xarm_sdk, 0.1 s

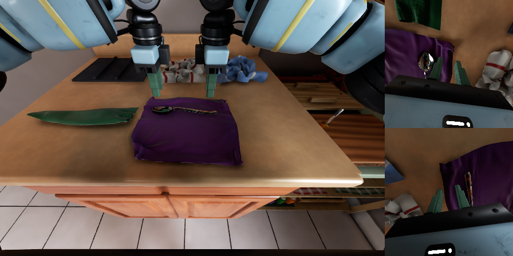R 575 -52 947, 0 0 -100, -100 2 0, 31. L 579 104 947, 0 3 -100, 100 -4 0, 29. Base. Head 0 49. Camera 236 0 1157, 66 0 -75, 0 -100 0
right.set_servo_cartesian([574.8, -51.6, 947.4, 179.9, 0.0, -90.9])
right.set_gripper_position(237)
left.set_servo_cartesian([578.8, 104.2, 947.1, -179.8, -1.5, 87.4])
left.set_gripper_position(221)
base.move(0.0, 0.0, 0.0)
head.move(0.0, 48.6)

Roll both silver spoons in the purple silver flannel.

right.set_servo_cartesian([579.1, -55.9, 944.9, 180.0, -0.1, -91.0])
left.set_servo_cartesian([584.8, 102.2, 943.1, -180.1, -1.4, 87.6])
base.move(0.0, -0.1, 0.0)
head.move(0.2, 48.6)
